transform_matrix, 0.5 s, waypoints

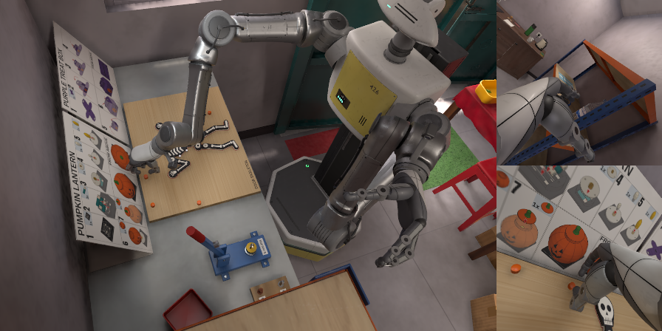R 806 -211 51, 4 -2 -100, 90 -44 4, 12, tips 16 31 122, 18 71 123, 7 47 80, -11 43 72. L 555 379 574, 99 -14 -3, -14 -99 8, 104, tips 9 10 133, 25 -112 135, 7 -113 135, -11 -113 131. Base. Camera 899 433 1108, -34 -40 -85, -85 51 11
right matrix: 0.438 0.898 0.037 0.806 0.899 -0.438 -0.017 -0.211 0.001 0.041 -0.999 0.051; gripper: 0.012; thumb: 0.016 0.031 0.122; index: 0.018 0.071 0.123; middle: 0.007 0.047 0.080; ring: -0.011 0.043 0.072
left matrix: 0.036 -0.137 0.990 0.555 0.071 -0.988 -0.140 0.379 0.997 0.076 -0.026 0.574; gripper: 0.104; thumb: 0.009 0.010 0.133; index: 0.025 -0.112 0.135; middle: 0.007 -0.113 0.135; ring: -0.011 -0.113 0.131
base: 0.000 0.000 0.000

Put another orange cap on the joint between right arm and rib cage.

right matrix: 0.446 0.894 0.036 0.806 0.895 -0.446 -0.017 -0.212 0.000 0.040 -0.999 0.020; thumb: 0.017 0.031 0.122; ring: -0.011 0.044 0.071
left matrix: 0.035 -0.137 0.990 0.555 0.071 -0.988 -0.140 0.379 0.997 0.076 -0.025 0.574
